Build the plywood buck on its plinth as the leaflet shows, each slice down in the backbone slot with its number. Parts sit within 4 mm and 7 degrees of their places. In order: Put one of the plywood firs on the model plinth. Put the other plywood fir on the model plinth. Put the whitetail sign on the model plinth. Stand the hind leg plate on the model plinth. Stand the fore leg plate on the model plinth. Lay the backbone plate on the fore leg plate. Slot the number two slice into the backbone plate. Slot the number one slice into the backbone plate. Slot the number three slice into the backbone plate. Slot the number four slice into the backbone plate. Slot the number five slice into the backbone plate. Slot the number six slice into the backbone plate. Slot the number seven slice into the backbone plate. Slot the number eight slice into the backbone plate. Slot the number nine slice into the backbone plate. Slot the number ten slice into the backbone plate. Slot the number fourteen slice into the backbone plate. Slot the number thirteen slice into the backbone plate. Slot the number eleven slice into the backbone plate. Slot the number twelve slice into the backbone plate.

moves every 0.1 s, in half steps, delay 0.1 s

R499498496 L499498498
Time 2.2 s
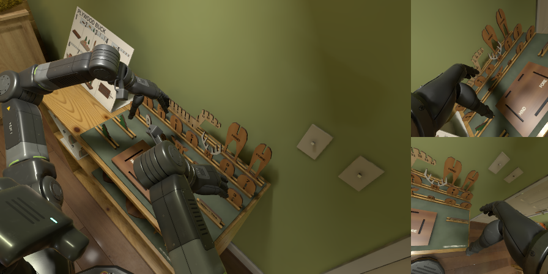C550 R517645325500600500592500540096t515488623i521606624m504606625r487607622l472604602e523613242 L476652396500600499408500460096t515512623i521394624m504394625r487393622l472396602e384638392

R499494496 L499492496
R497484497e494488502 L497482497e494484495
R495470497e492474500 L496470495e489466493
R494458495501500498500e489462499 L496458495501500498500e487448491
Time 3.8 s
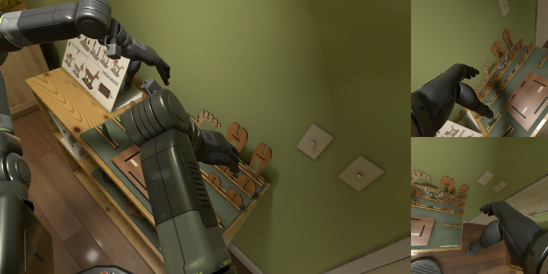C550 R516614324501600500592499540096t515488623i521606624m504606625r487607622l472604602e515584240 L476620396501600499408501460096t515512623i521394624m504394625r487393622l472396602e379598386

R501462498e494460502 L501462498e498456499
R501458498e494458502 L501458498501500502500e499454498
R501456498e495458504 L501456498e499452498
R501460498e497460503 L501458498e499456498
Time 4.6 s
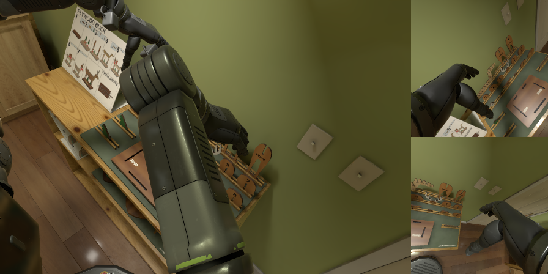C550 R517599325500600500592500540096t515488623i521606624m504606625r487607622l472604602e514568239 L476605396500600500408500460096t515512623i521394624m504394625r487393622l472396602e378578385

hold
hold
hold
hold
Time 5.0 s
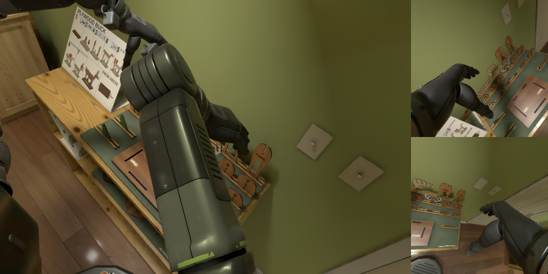C550 R517599325500600500592500540096t515488623i521606624m504606625r487607622l472604602e515567239 L476605396500600500408500460096t515512623i521394624m504394625r487393622l472396602e378577385

B500502503
B500508514
B499517530
B498526546
B497533558
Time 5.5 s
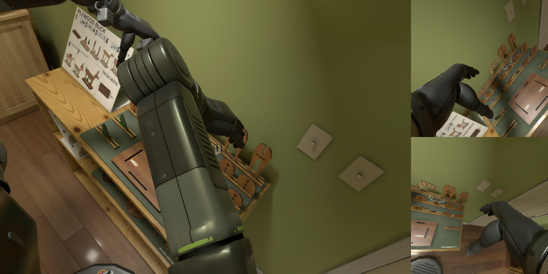C550 R514599330500600501590500543096t515488623i521606624m504606625r487607622l472604602e514567246 L470605400500600500410500456096t515512623i521394624m504394625r487393622l472396602e371577386

B496538566
B496540570
B496538567
L501494491500500500500 B497534561
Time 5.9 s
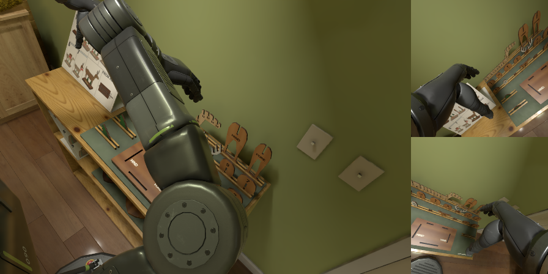C550 R490599361500600500580500560096t515488623i521606624m504606625r487607622l472604602e508567276 L434605421501600499420500440096t515512623i521394624m504394625r487393622l472396602e341577387

B498528550
B498520536
B499511520
hold
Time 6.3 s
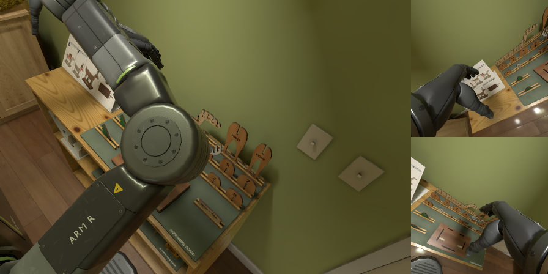C550 R468599380500600500570500571096t515488623i521606624m504606625r487607622l472604602e499567298 L404605431501600499430500429096t515512623i521394624m504394625r487393622l472396602e318576383

hold
hold
hold
hold
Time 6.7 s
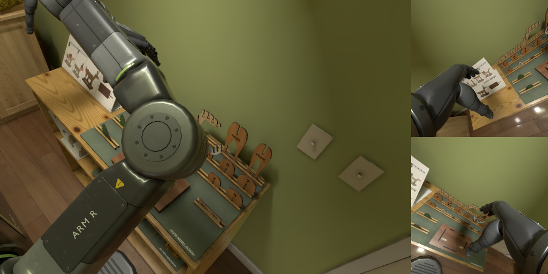C550 R468599380500600500569500572096t515488623i521606624m504606625r487607622l472604602e499567300 L402605430500600500431500428096t515512623i521394624m504394625r487393622l472396602e316576382

hold
hold
hold
hold
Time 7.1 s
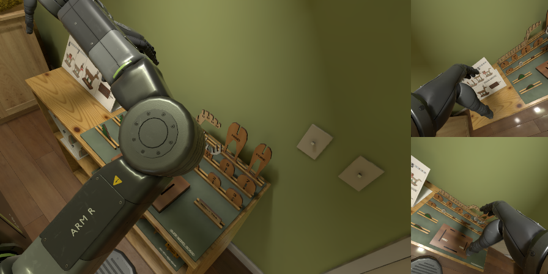C550 R466599381500600500569500572096t515488623i521606624m504606625r487607622l472604602e498567301 L401605431501600499431500428096t515512623i521394624m504394625r487393622l472396602e316577383

hold
hold
Lr500502500
Li501500500m501500500r500520501l501508504
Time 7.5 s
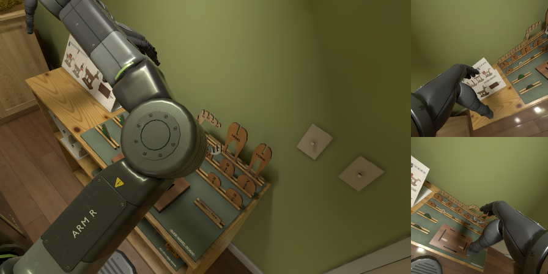C550 R467599381500600500569500572096t515488623i521606624m504606625r487607622l472604602e498567301 L402605431501600499431500428096t515512623i521394624m504394625r487393622l472396602e316577383

Li502500500m502500500r501551487l503537506
Li502500500r502561457l507561486
Lr502540448l506552460
Lr502514464l504525456
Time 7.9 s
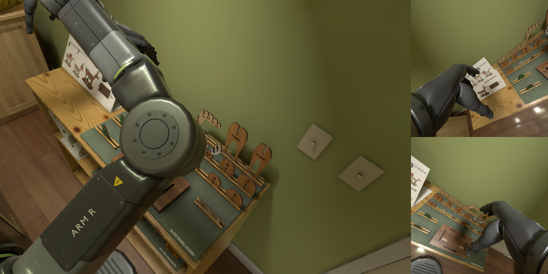C550 R467599381500600500569500572096t515488623i521606624m504606625r487607622l472604602e498567301 L402605431501600499431500428096t515512623i523395624m506394625r488447605l475437607e316577383

Lr501501488l500503472
Lr500500498l500500492
Lr500499496l500499496
Rr500499500 Lr500500498
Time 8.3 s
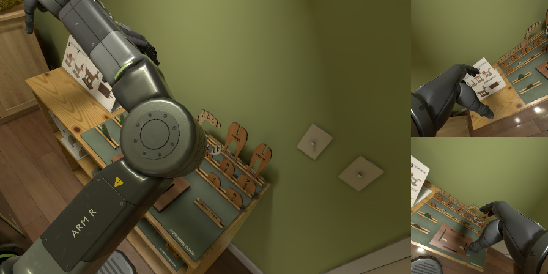C550 R467599381500600500569500572096t515488623i521606624m504606625r487607622l472604602e498567301 L402605431501600499431500428096t515512623i523394624m506394625r490460570l478461562e316577382

Ri501500500m501500500r500480501l501492504 Lr500500498
Ri502500500m502500500r501448487l503463506 Lr500500499
Ri502500500r502438457l507439486
Rr502460448l506448460
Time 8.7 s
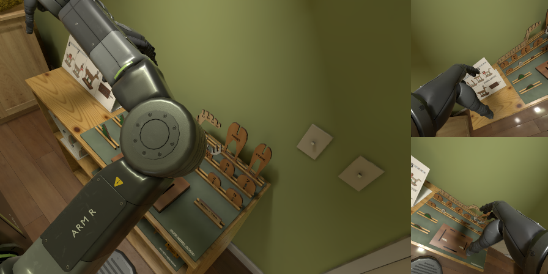C550 R467599381500600500569500572096t515488623i522605624m505606625r488580621l473590608e498567301 L402605431501600499431500428096t515512623i523394624m506394625r490460567l478461560e316577383

Rr502488462l504475456
Rr501499488l500497472
Rr500500498l500500492
Rr500500498l501500498
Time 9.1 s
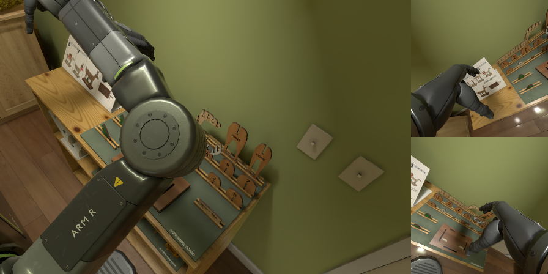C550 R467599381500600500569500572096t515488623i523606624m506606625r490540569l479538564e498567301 L402605431501600499431500428096t515512623i523394624m506394625r490460566l478461560e316577383

R501498498501500502500r500501497l500500498
R501500496501502504500r500500498l500500498
R500502494503504510500r500500499l500500499e503498495
R500504492503506516500l500501499
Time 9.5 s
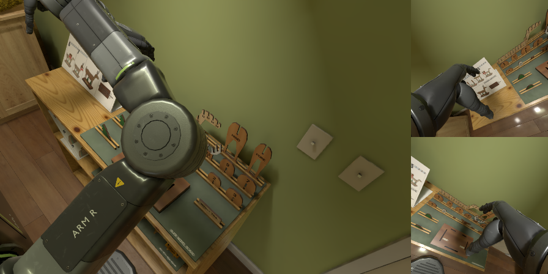C550 R467599381498600501570501571096t515488623i523606624m506606625r490540567l479538560e498567301 L402605431501600499431500428096t515512623i523394624m506394625r490460566l478461560e316577383

R501504489504510520500e510498486
R498504488504512526500e513496481
R498504486505516532500e516496478
R497502484505518538500e522500475
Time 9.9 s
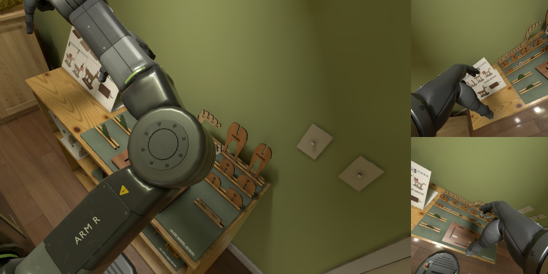C550 R466600379482598504574511566096t515488623i523606624m506606625r490540566l478539559e501567297 L402605431501600499431500428096t515512623i523394624m506394625r490460566l478461560e316577382

R495500483505522543500e522500470
R494498481504526549500e525500465
R494494479504532555500e528502460
R495488476502536560500e528504456
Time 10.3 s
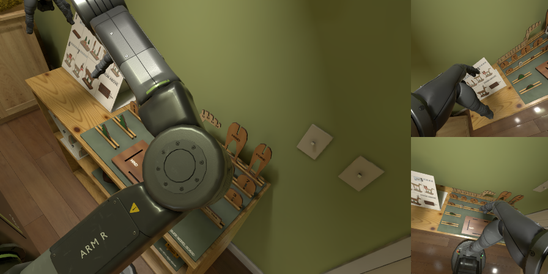C550 R463600376452587514577534553096t515488623i523606624m506606625r490540566l478539559e506567290 L402605431501600499431500428096t515512623i523394624m506394625r490460566l478461560e316577383

R497482476499540567500e529506451
R499474475497544572500e530508447
R501468475494548577500e530510441
R507460475492552584500e531512436
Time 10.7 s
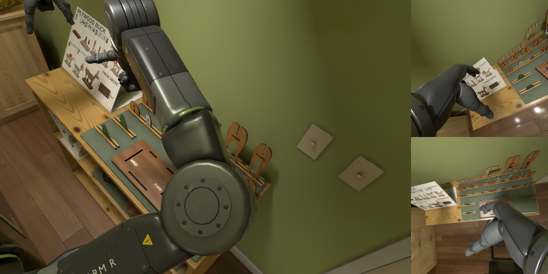C550 R461595372423554533563572530096t515488623i523606624m506606625r490540566l478539559e513568280 L402605431501600499431500428096t515512623i523394624m506394625r490460566l478461560e316577383

R515452474488556590500e530516432
R525444473484558597500e528520427
R538442474479560603500e525524423
R552440472474560608500e522526422
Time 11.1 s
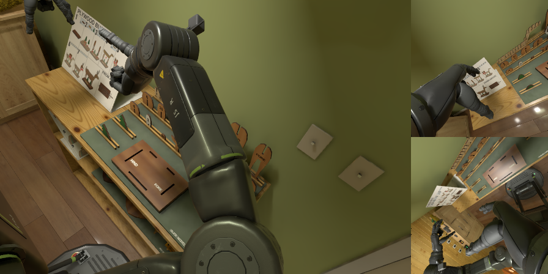C550 R465583369424505564510599504096t515488623i523606624m506606625r490540566l478539559e519571265 L402605431501600499431500428096t515512623i523394624m506394625r490460566l478461560e316577383

R564440470472558613500e519530419
R580444467470556620500e514534416
R594454465468554627500e510538415
R605462460465550634500e507544414
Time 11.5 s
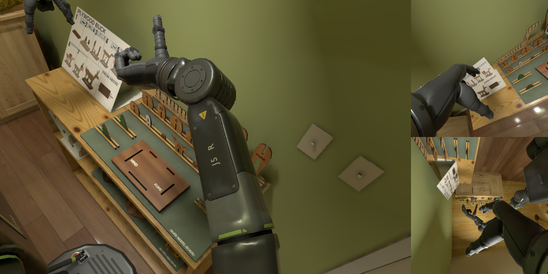C550 R481570364470475592431572497096t515488623i523606624m506606625r490540566l478539559e523577248 L402605431501600499431500428096t515512623i523394624m506394625r490460566l478461560e316577383

R613474453467546640500e501544414
R620488447470542643500e495546414
R620498442477538637500e490546419
R620504442484536626500e487544429
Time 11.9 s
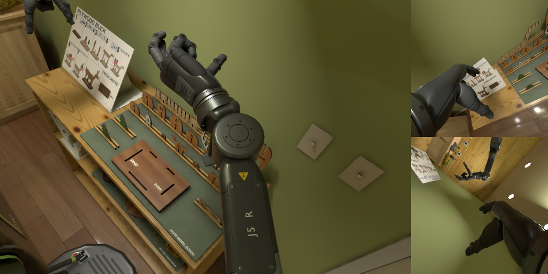C550 R508566354522496598404479520096t515488623i523606624m506606625r490540566l478539559e523586230 L402605431501600499431500428096t515512623i523394624m506394625r490460566l478461560e316577383

R619506445492538611500e482534434
R615512444494542592500
R610518443494544575500
R601528440491542566500e483526459
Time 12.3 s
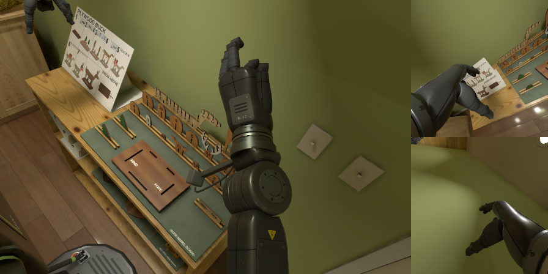C550 R533570342540528587454423545096t515488623i523606624m506606625r490540566l478539559e520593216 L402605430501600500431500428096t515512623i523394624m506394625r490460566l478461560e316577383

R584542439487536560500
R565556438480528558500
R545564440478522557500
R523568445478514557500
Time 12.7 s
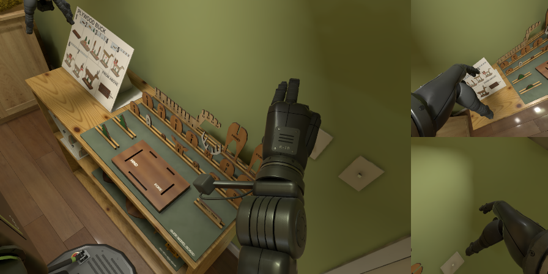C550 R550581329541555573504420559096t515488623i523606624m506606625r490540566l478539559e516598208 L402605430501600500431500428096t515512623i523394624m506394625r490460566l478461560e316577383

R501572448478508557500
R482568453479500554500
R466564458478492551500
R454556460477484547500
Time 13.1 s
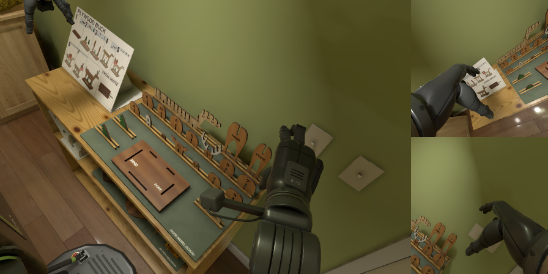C550 R548597317515578561536439570096t515488623i523606624m506606625r490540566l478539559e513604202 L402605430501600500431500428096t515512623i523394624m506394625r490460566l478461560e316577383

R447550464474478539500
R446548466469470528500
R457540469466464510500e502486506
R473532473465462496500e505466509 Le500498500
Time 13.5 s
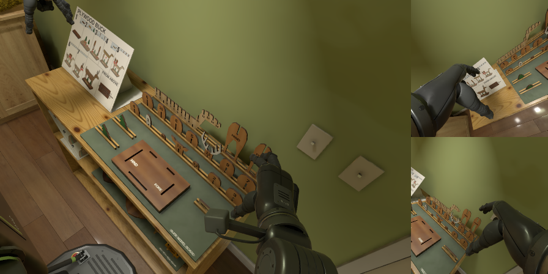C550 R536609308485589543534464587096t515488623i523606624m506606625r490540566l478539559e512608200 L402605430501600500431500428096t515512623i523394624m506394625r490460566l478461560e316577383

R489522476468464485500e507456515
R499516477473466479500e505456515
R503512482475470480500
R505508484480474483500
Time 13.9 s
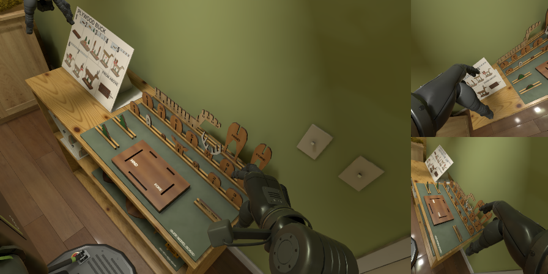C550 R533614302487597519507481598096t515488623i523606624m506606625r490540566l478539559e513600202 L402605430501600500431500428096t515512623i523394624m506394625r490460566l478461560e316577383

R506506486483476484500
R506504486484478488500e502470512
R505502488486482490500e499468511
R505500490491486490500
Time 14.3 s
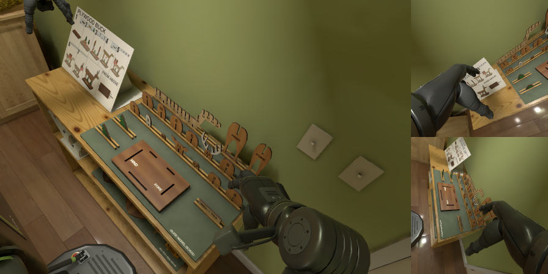C550 R535615298495600505489494599096t515488623i523606624m506606625r490540566l478539559e514594205 L402605430501600500431500428096t515512623i523394624m506394625r490460566l478461560e316577382

R504498493492488494500
R503498495494492495500
R501500498497496497500
hold
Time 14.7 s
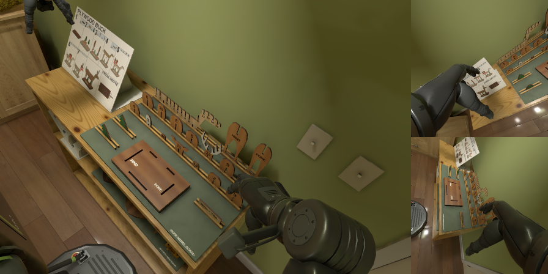C550 R535615297500600500481500598096t515488623i523606624m506606625r490540566l478539559e513591207 L402605430501600500431500428096t515512623i523394624m506394625r490460566l478461560e316577383

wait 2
L499500502
L497500503499498498500
L491502505499496498500
L488506508497496497500e491510497
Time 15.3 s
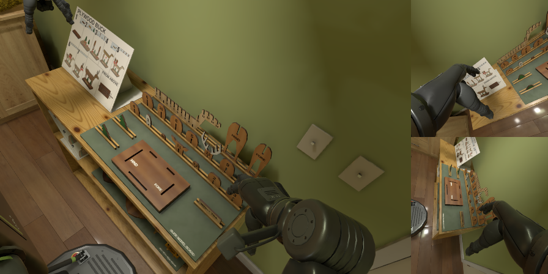C550 R535615297500600500481500598096t515488623i523606624m506606625r490540566l478539559e513591207 L401605431501600499431501427096t515512623i523394624m506394625r490460566l478461560e315578383

R500498500 L484508509496494495500e488512495
L481510512496492493500e484520496
L479512513494490494500e483526499
L477518513493490492500e482530497
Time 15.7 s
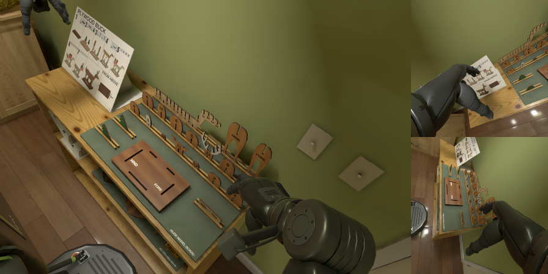C550 R535615296500600500481500598096t515488623i523606624m506606625r490540566l478539559e513591207 L398607433506600497435501424096t515512623i523394624m506394625r490460566l478461560e313581382

L479522515493490490500e483536499
L481524514491490490500e486538502
L485528513488490489500e489540503
L491532511488492489500e489546505
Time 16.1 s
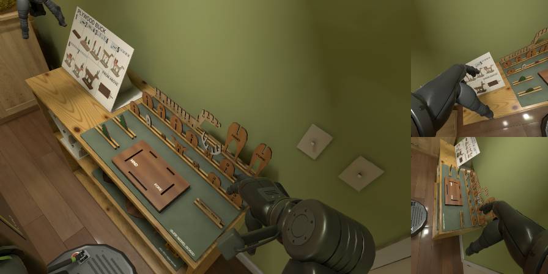C550 R535615296500600500481500598096t515488623i523606624m506606625r490540566l478539559e513591207 L394612435514599491441501419096t515512623i523394624m506394625r490460566l478461560e309589382

L499536511488494489500e495548510
L507538508488494489500e500546513
L516538505488496489500e502548514
L528536502488498489500e511550522
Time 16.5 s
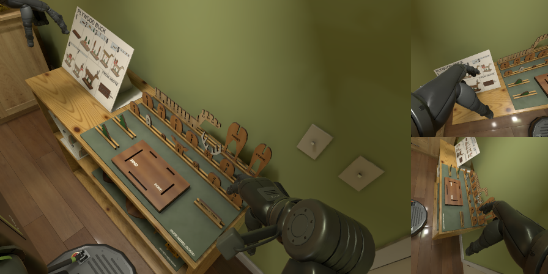C550 R535615297500600500481500598096t515488623i523606624m506606625r490540566l478539559e513591207 L394620437523596483445499417096t515512623i523394624m506394625r490460566l478461560e308599384

L539536499489502491500e519546528
L549534496489504493500
L556528491490504495500
Re500502500 L563524487490506495500e538530535
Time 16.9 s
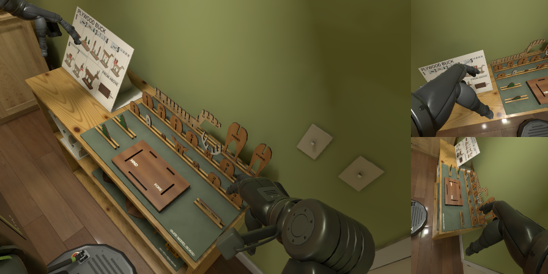C550 R535615297500600500481500598096t515488623i523606624m506606625r490540566l478539559e513591207 L403627436529593475443495418096t515512623i523394624m506394625r490460566l478461560e312608389

L569518485495510497500e540518536
Re500500500 L576510481498510499500e546508536
L577508477498512501500e549502537
L570500477501512504500e548494534
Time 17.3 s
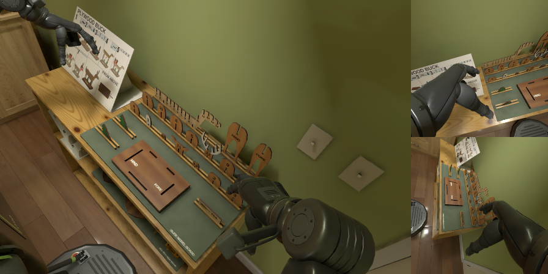C550 R535615297500600500481500598096t515488623i523606624m506606625r490540566l478539559e514591207 L418631432528591469438493422096t515512623i523394624m506394625r490460566l478461560e321613397

L568496475504510505500e549484531
Re498496499 L565492474506510506500e550474527
L559490476509510508500e548466521
L552486478511508509500e548462519
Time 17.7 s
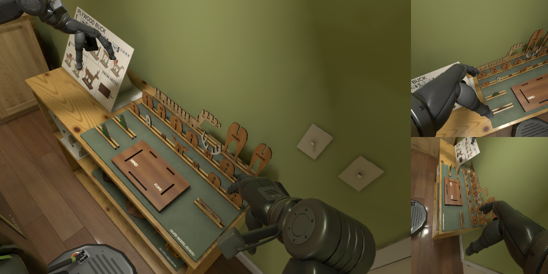C550 R536616297500600500481500598096t515488623i523606624m506606625r490540566l478539559e513590206 L432630427521593470432492427096t515512623i523394624m506394625r490460566l478461560e331610403

L544482480514506510500e542458514
L537484485516504510500e536458510
L532484488516504510500e533458507
L525482492516502510500e528454502
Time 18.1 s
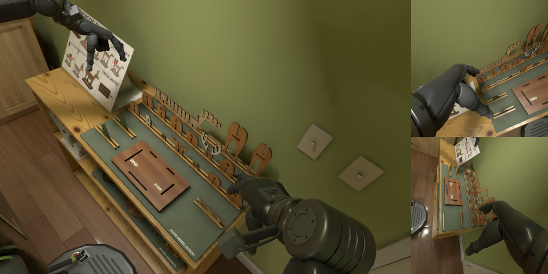C550 R536615297500600500481500598096t515488623i523606624m506606625r490540566l478539559e513590206 L441627424513597479429494430096t515512623i523394624m506394625r490460566l478461560e340602406

L519480494516500510500e527450498
L514480498516500510500e522452496
L508482500513500509500e517462495
L507482502512498507500e513466494
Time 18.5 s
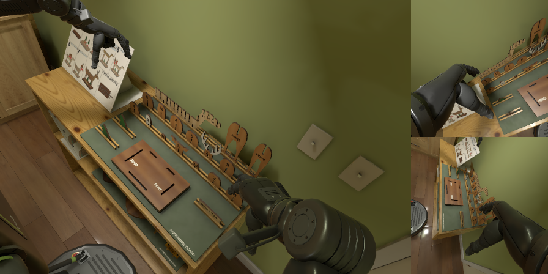C550 R536616297500600500481500598096t515488623i523606624m506606625r490540566l478539559e513590206 L445623423505599490429497429096t515512623i523394624m506394625r490460566l478461560e346592406

L503484503510498505500e513470494
L501486504510498505500e508472493
L499490502507498504500e506478494
L501490502505500503500e505486496
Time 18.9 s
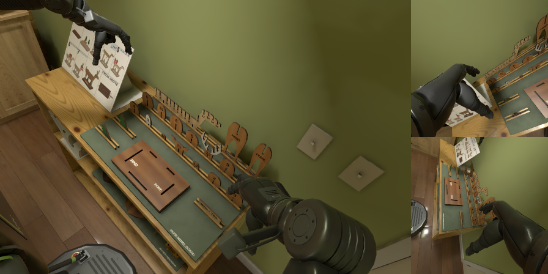C550 R536615297500600500481500598096t515488623i523606624m506606625r490540566l478539559e513590206 L446620424501600498430499428096t515512623i523394624m506394625r490460566l478461560e349585405

L499494502504500501500e503492497
R498498501
L498498499
hold
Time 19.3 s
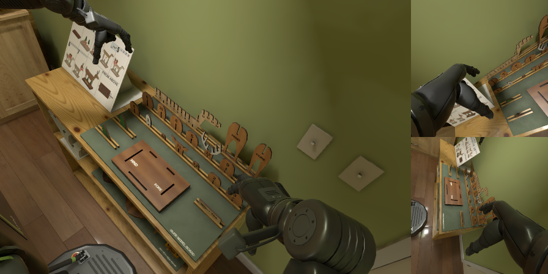C550 R536616297500600500481500598096t515488623i523606624m506606625r490540566l478539559e513590207 L446620425500600500431500428096t515512623i523394624m506394625r490460566l478461560e349583404

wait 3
L498498501
hold
hold
R498512501t500501500i500495501m500498500 L496520499t500498500i500505501m500502500
R498530501t500507501i500490501m500493500e505526494 L496544499t500493501i500510501m500507500
R496552499t500512501i500486501m500488500e509546495 L498568501t500488501i500514501m500512500
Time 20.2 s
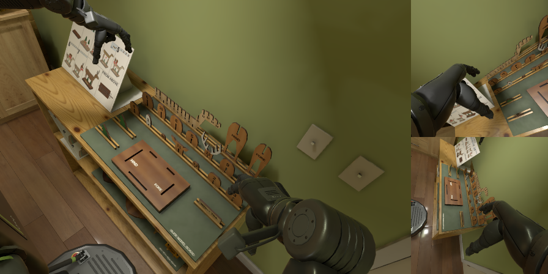C550 R536616297500600500481500598096t515488623i523604625m506606625r490540566l478539559e513591206 L445621425500600500431501428096t515512623i523396625m506394625r490460566l478461560e349583404

R498564499t500514501i501488500m500488500e506550492 L498582501t500486501i501512500m500512500
R498568501501500502500t500511500i501489500m500488500e504546493 L498598499t500488500i501511500m500512500
R498560501t500510500i500489500m500488500e502538493 L498604499t500489500i500511500m500512500
R498550499t500512500i500488500m500488500 L498610501t500487500i500512500m500512500
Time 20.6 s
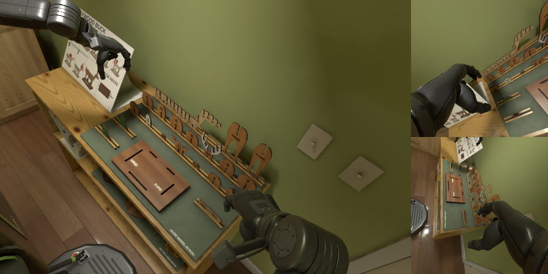C550 R535629297500600500481500598071t515503624i524587626m506591625r490540566l478539559e515600205 L445638425500600500431500428070t515496625i524413626m506409625r490460566l478461560e348589406

R498538501t500513500i500488500m500488500 L498610501t500488500i500512500m500512500
R498520501t500511500i500488500m500488500 L498608499500500500500t500490500i500512500m500512500
Rt500510500i500487500m500488500 L496604499t500491500i500513500m501512500e513532509
Rt500509500i500492500m500488500 L498592499500500500500t500491500i500508500m501512500
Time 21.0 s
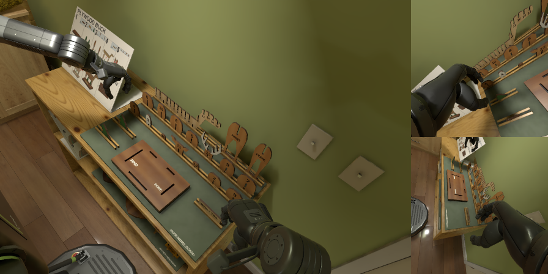C550 R535638297499600500481500598041t515518624i524572626m506576625r490540566l478539559e514604204 L445662425500600500431500428041t515482624i524428626m506425625r490460566l478461560e349598409

Rt500510500i500494500 L498578499t500490500i500506500m500507500
Rt500509500i500497500m500495500 L498560501t500491500i500503500m500506500
Rt500504500m500497500 L498544501t500496500
Ri500498500m500499500 L498522501t500499499i500502499m500502499
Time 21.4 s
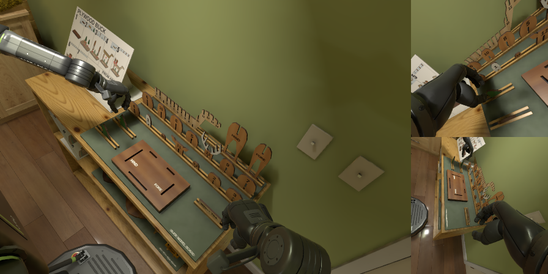C550 R535638297499600500481500598019t515529625i524562626m506564625r490540566l478539559e514604204 L445679425500600500431500428019t515471625i524438626m506436625r490460566l478461560e353604410

Rt500505499i499496499m500496499r500500499l501500499 Lt500499500i500501500m500501500
Rt500502500i500500499m501499500l501500500
Ri500501500 L498498499
Rm500501500
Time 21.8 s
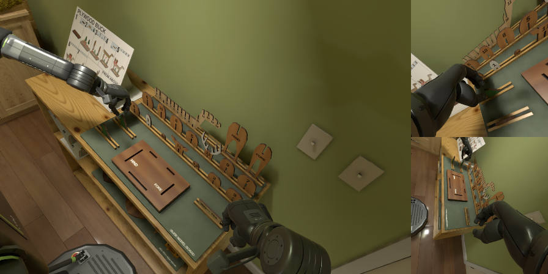C550 R535638297499600500481500598012t515533624i523559625m506560625r490540566l479539559e514604204 L445682425500600500431500428015t515469624i524439626m507438625r490460566l478461560e353605410

hold
R498496501
hold
L500498500
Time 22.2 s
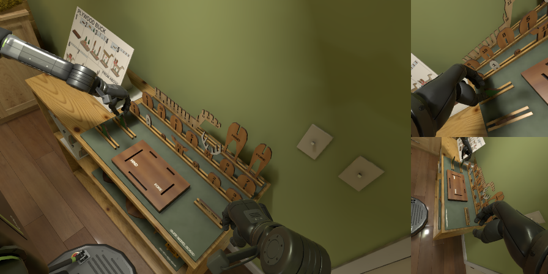C550 R535638297499600500481500598014t515532625i524561626m506561625r490540566l479539559e514604204 L445682425500600500431500428015t515468625i524439626m507438626r490460566l478461560e353605410

R498498499
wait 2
R498498501 L500516500
L500532500
L500542500e516516504
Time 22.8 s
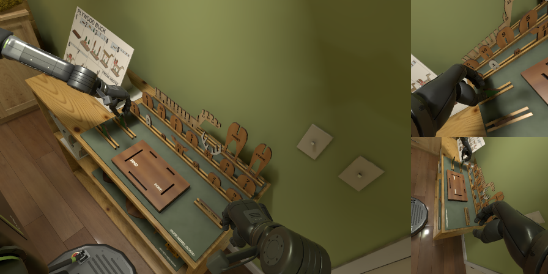C550 R535637297499600500481500598014t515532625i524561626m506561625r490540566l479539559e514604204 L445685424500600500431500428015t515468625i524439626m507438626r490460566l478461560e354606410

R498498501 L501542502e516514504
L500536500
L498528499
L498514499
